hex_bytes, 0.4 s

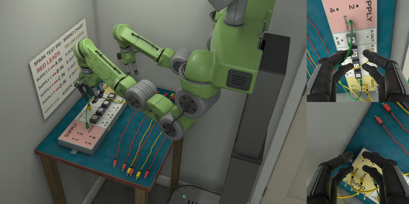R -94 969 1405, 15 97 18, 22 15 -96, 19, tips 18 -18 147, 18 17 147, -18 18 147, -18 -18 147. L -260 940 1152, 2 100 3, -86 0 51, 20, tips 18 18 146, 18 -18 147, -18 -18 147, -18 18 147. Base. Camera 1092, 1 64 77, 100 -2 0

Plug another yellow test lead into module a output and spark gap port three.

9E38C7884997A3E446D938008008008008008008008008008008008008146717C18108937D9D7E800800800800800800800800800800800800800800800
